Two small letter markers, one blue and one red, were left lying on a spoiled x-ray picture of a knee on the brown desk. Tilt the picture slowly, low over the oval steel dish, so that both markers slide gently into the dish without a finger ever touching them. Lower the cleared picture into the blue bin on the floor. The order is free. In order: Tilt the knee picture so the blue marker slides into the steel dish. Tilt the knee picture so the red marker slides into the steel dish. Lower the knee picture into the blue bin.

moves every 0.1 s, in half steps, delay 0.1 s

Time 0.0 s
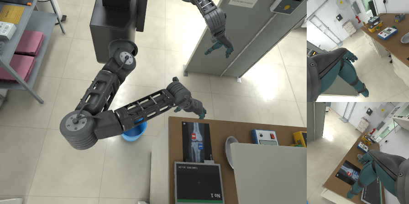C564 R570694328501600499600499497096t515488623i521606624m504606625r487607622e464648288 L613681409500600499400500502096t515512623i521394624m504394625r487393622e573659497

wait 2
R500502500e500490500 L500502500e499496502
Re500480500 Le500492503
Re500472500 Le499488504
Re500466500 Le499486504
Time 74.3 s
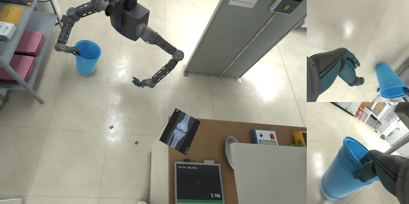C564 R356901552506600504578493562000t516540624i523552625m505553625r488557620e357833615 L507898490421510560496401510039t515481624i521427626m504427625r488426622e602818516

R484540485
R479528482
R479520482t503527487m500492496
R484516485
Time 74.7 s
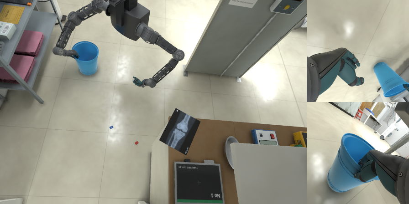C564 R351910548508600505578491562000t516541624i523552625m505555625r488557620e360836604 L508898490421510560496401510039t515481624i521427626m504427625r488426622e602818516

R492510491
R495506496
hold
hold
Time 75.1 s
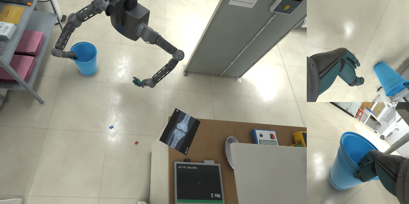C564 R349911547507600506578491562000t516541624i523552625m504555625r488558620e360836601 L508898490421510560496401510039t515481624i521427626m504427625r488426622e602818516

hold
R503504500t501514495i498492497m500496498
Rt500501500i500499500m500499500r500499500
Rt500498500i500502500m500502500r500502500
Rt500497500i501505500m500504500r500505500
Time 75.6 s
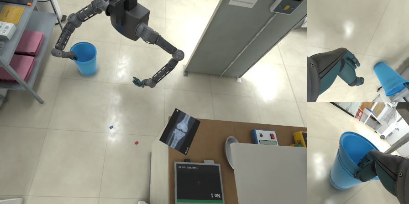C564 R349912547507600505578491562000t515539625i523552625m504555625r488558621e361837601 L508898490421510560496401510039t515481624i521427626m504427625r488426622e602818516

R500500500t500491499i501512500m500508500r500511500
Rt500477499i500522500m500518500r500523501
Rt500477499i499517500r500518501
Rt500485500i498514500m500514500r500509501
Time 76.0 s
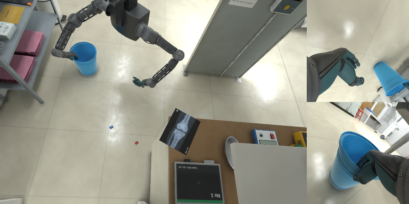C564 R349912547507600506578491562019t515530624i524564625m504563625r488569621e360837601 L508898490421510560496401510039t515481624i521427626m504427625r488426622e602818516

R500500500t500496500
hold
hold
hold
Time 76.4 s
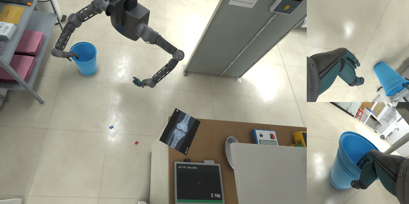C564 R349912547507600506578491562047t515516624i522577625m504577625r488578622e360837601 L508898490421510560496401510039t515481624i521427626m504427625r488426622e602818516

hold
hold
hold
hold
R500498500
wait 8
R502500501
hold
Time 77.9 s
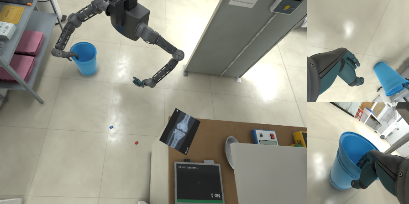C564 R349912547507600506578491562047t515516624i522577625m504577625r488578622e360837601 L508898490421510560496401510039t515481624i521427626m504427625r488426622e602818516

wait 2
R500498500 L500498500
R500492500e497486500 L500492500e500492500
R500484500e497478500 L500484500e500484500
R498476499e500470500 L500476500e498474499
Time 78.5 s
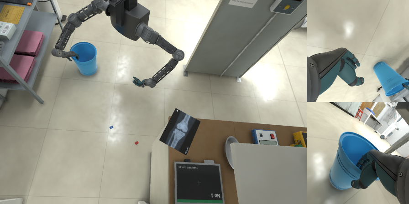C564 R349911547507600506578491562047t515516624i522577625m504577625r488578622e360836602 L508898490421510560496401510039t515481624i521427626m504427625r488426622e602818516

R498468499e500466500 L500468500e498466499
R500460500e500460503 L500458500e500460500
R500452500e498458506 L500452500e502456501
R500450500e498458506 L500450500e502456504
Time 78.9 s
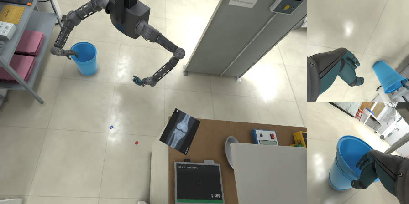C564 R349904547507600505578491562047t515516624i522577625m504577625r488578622e360829602 L508891490421510560496401510039t515481624i521427626m504427625r488426622e602811516

R500454500e498458503 L500456500e500458503
R500460500e500460500 L500460500e500460500
R500460500e500460500 L500460500e500460500
R500462500e502460501 L500460500e500460500
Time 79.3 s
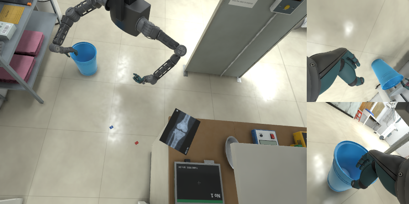C564 R349895547507600506578491562047t515516624i522577625m504577625r488578622e359820602 L508882490421510560496401510039t515481624i521427626m504427625r488426622e602802516

R500460500e502458501 L500460500e500460500
R500460500e502458501 L500460500e500460500
R500456500e499458502 L500458500e500458500
R500462500e500460500 L500462500e500460500
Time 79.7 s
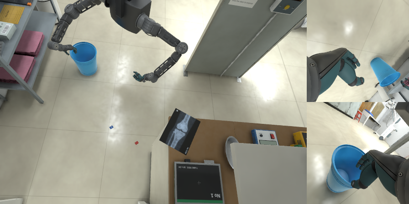C564 R349885547507600505578491562047t515516624i522577625m504577625r488578622e359810602 L508872490421510560496401510039t515481624i521427626m504427625r488426622e602792516

R500462500e500460500 L500462500e500462500
R500462500e502462501 L500462500e500462500
R498460499e502460501 L500460500e500460500
R500460500e502460501 L500460500e500460500
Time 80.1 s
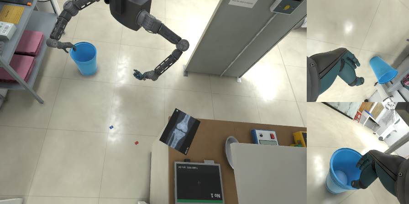C564 R349878547507600505578491562047t515516624i522577625m504577625r488578622e359804602 L508865490421510560496401510039t515481624i521427626m504427625r488426622e602786516

R500460500e500458500 L500458500e500460500
R500460500e500460503 L500460500e500460500
R500464500e502462501 L500464500e498462499
R500460500e500460503 L500460500e500460500
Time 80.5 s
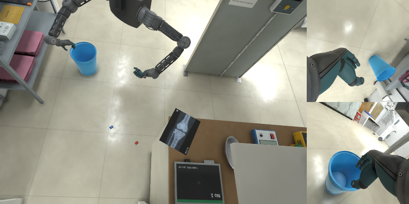C564 R349869547507600505578491562047t515516624i522577625m504577625r488578622e360794602 L508856490421510560496401510039t515481624i521427626m504427625r488426622e602776516

R500462500e500460500 L500462500e500460500
R500462500e500460500 L500462500e500462500
R500460500e502460501 L500460500e500460500
R500456500e500458503 L500456500e500458500
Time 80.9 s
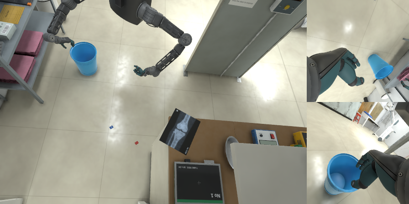C564 R349861547507600506578491562047t515516624i522577625m504577625r488578622e360785602 L508848490421510560496401510039t515481624i521427626m504427625r488426622e602767516

R500460500e502458501 L500460500e500458500
R500458500e500458500 L500458500e500458500
R500458500e500458500 L500458500e500458500
R500460500e500458500 L500460500e500460500
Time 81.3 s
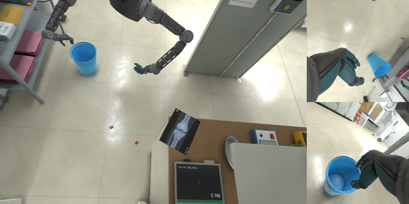C564 R349854547507600506578491562047t515516624i522577625m504577625r488578622e360779602 L508840490421510560496401510039t515481624i521427626m504427625r488426622e602761516

R500460500e502458501 L500460500e500460500
R500458500e502458501 L500458500e500458500
R500456500e500456503 L500456500e500456500
R500460500e500458500 L500460500e500458500
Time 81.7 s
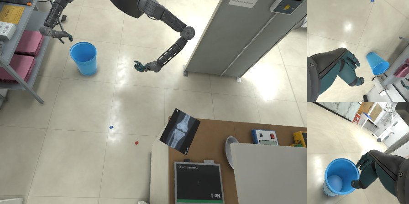C564 R349844547507600505578491562047t515516624i522577625m504577625r488578622e360768602 L508831490421510560496401510039t515481624i521427626m504427625r488426622e602750516

R498466499e501460498 L500464500e498462499
R500474500e504464495 L500474500e497466498
R501482498e504476498 L500482500e497476498
Re503488500
